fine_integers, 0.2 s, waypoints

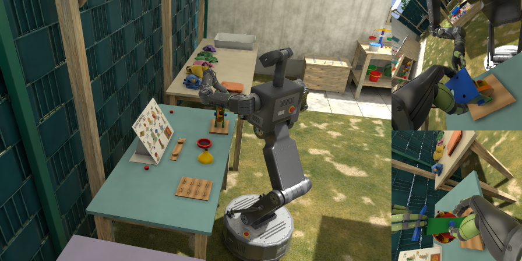R 426 -56 146, 65 76 0, 66 -56 -50, 33, tips 15 23 124, 24 71 126, 7 71 125, -10 40 66, -22 39 59. L 511 22 222, 3 -1 -100, 65 76 1, 78, tips 15 -2 124, 23 -95 126, 6 -95 125, -10 -43 56, -22 -42 50. Base. Camera -1195 1392 1282, 71 -48 -52, -55 -84 2
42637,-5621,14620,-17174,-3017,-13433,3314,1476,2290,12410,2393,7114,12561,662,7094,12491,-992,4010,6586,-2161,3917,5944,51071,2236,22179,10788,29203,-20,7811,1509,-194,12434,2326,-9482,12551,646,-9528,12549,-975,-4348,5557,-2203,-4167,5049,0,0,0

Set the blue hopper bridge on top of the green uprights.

42677,-5673,14603,-17265,-3026,-13383,3308,1462,2303,12410,2389,7108,12563,666,7101,12487,-999,4105,6494,-2168,3923,5943,51148,2241,22047,10650,29207,-107,6330,1652,-2580,12341,2256,-8389,12672,635,-8378,12524,-985,-4369,5549,-2137,-4086,5096,-19,21,-5
